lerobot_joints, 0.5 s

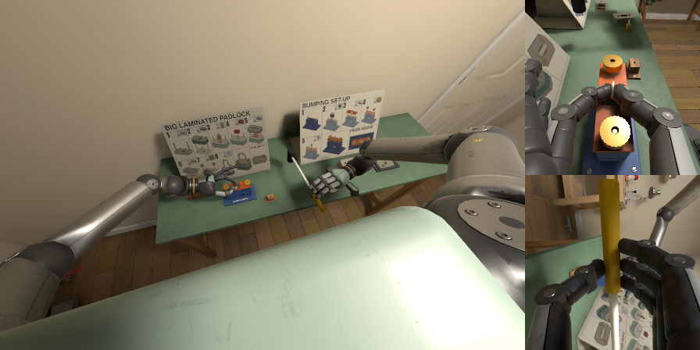R joints 60 64 -110 74 -48 81 -6, 347 -302 980, -23 96 -15, -2 15 99, 12, tips 0 -16 145, 23 14 146, 0 14 146, -23 13 146. L joints 41 37 -70 81 -41 31 112, 484 -8 952, -7 -94 -34, -100 9 -4, 0, tips 0 8 144, 23 -79 145, 0 -5 146, -23 -78 145. Torso joints 888. Base. Head -16 58. Camera 120 -22 1600, 50 -15 -85, -28 -96 0
{"right_j1.pos": 60.1, "right_j2.pos": 64.0, "right_j3.pos": -110.2, "right_j4.pos": 74.0, "right_j5.pos": -48.1, "right_j6.pos": 80.6, "right_j7.pos": -6.1, "right_grip.pos": 10, "right_thumb_x.pos": 0.0, "right_thumb_y.pos": -15.5, "right_thumb_z.pos": 144.6, "right_index_x.pos": 23.0, "right_index_y.pos": 14.3, "right_index_z.pos": 145.5, "right_middle_x.pos": 0.0, "right_middle_y.pos": 14.2, "right_middle_z.pos": 146.2, "right_ring_x.pos": -23.0, "right_ring_y.pos": 12.8, "right_ring_z.pos": 145.9, "left_j1.pos": 41.2, "left_j2.pos": 37.1, "left_j3.pos": -69.8, "left_j4.pos": 80.7, "left_j5.pos": -40.7, "left_j6.pos": 30.8, "left_j7.pos": 112.5, "left_grip.pos": 0, "left_thumb_x.pos": 0.0, "left_thumb_y.pos": 7.7, "left_thumb_z.pos": 144.1, "left_index_x.pos": 23.0, "left_index_y.pos": -78.6, "left_index_z.pos": 144.9, "left_middle_x.pos": 0.0, "left_middle_y.pos": -5.3, "left_middle_z.pos": 146.2, "left_ring_x.pos": -23.0, "left_ring_y.pos": -78.4, "left_ring_z.pos": 144.8, "t1.pos": 888.1, "forward.pos": 0.0, "left.pos": 0.0, "turn_left.pos": 0.0, "pan.pos": -16.4, "tilt.pos": 58.5}

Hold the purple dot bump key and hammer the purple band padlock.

{"right_j1.pos": 61.2, "right_j2.pos": 43.6, "right_j3.pos": -119.1, "right_j4.pos": 41.0, "right_j5.pos": -42.2, "right_j6.pos": 98.7, "right_j7.pos": 4.8, "right_grip.pos": 0, "right_thumb_x.pos": 0.0, "right_thumb_y.pos": 5.9, "right_thumb_z.pos": 135.0, "right_index_x.pos": 23.0, "right_index_y.pos": 4.2, "right_index_z.pos": 142.2, "right_middle_x.pos": 0.0, "right_middle_y.pos": 2.8, "right_middle_z.pos": 141.7, "right_ring_x.pos": -23.0, "right_ring_y.pos": 1.0, "right_ring_z.pos": 141.0, "left_j1.pos": 41.2, "left_j2.pos": 37.2, "left_j3.pos": -69.8, "left_j4.pos": 80.8, "left_j5.pos": -40.6, "left_j6.pos": 30.8, "left_j7.pos": 112.4, "left_grip.pos": 0, "left_thumb_x.pos": 0.0, "left_thumb_y.pos": -14.9, "left_thumb_z.pos": 130.8, "left_index_x.pos": 23.0, "left_index_y.pos": -79.4, "left_index_z.pos": 144.2, "left_middle_x.pos": 0.0, "left_middle_y.pos": 25.0, "left_middle_z.pos": 126.8, "left_ring_x.pos": -23.0, "left_ring_y.pos": -78.4, "left_ring_z.pos": 144.7, "t1.pos": 888.4, "forward.pos": 0.2, "left.pos": 0.0, "turn_left.pos": 0.0, "pan.pos": -16.2, "tilt.pos": 58.4}
